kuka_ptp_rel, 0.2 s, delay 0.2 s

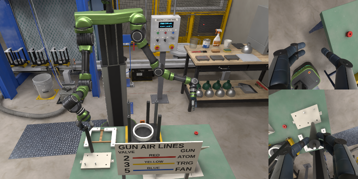R joints 14 31 81 40 -100 111, 654 -290 295, 1 0 -100, -41 -91 0, 17, tips 0 -17 144, 12 17 146, -12 17 146. L joints 65 25 54 54 -83 62, 425 672 106, 32 9 -94, 77 -61 20, 43, tips 0 31 145, 12 -30 146, -12 -30 146. Torso joints 748. Base. Camera 1596 -158 1221, -81 18 -56, 23 97 -2

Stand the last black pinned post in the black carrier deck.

R: PTP_REL {A1 -4.62, A2 -0.09, A3 3.06, A4 0.30, A5 -1.90, A6 2.83}
R: GRIP(2.5)
R: SET_thumb({thumb_x 0.0, thumb_y -1.1, thumb_z 0.1})
R: SET_index({index_x 0.0, index_y 1.0, index_z 0.0})
R: SET_middle({middle_x 0.0, middle_y 1.0, middle_z 0.0})
L: GRIP(43.6)
